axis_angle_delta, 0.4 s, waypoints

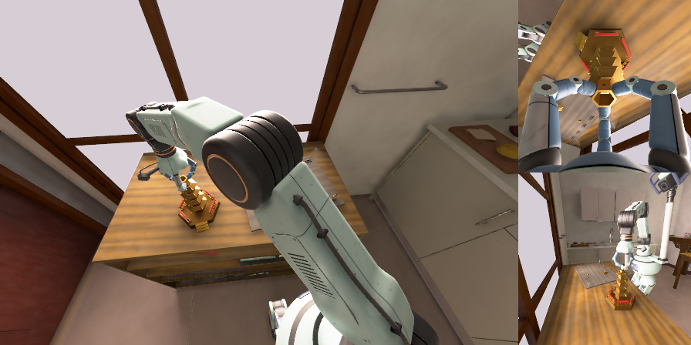R 447 431 218, 1 0 -100, 97 24 0, 25, tips 0 -22 132, 18 10 131, -17 9 132. Base. Head -6 50. Camera 46 202 715, 64 -7 -77, -11 -99 0

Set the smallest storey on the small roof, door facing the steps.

position: 0.6 0.0 -0.8; rotation: 0.08 0.70 -0.71 0.7; gripper: 1.0; thumb: 0.0 0.5 -0.3; index: -0.8 -0.4 -0.5; middle: 0.8 -0.4 -0.5
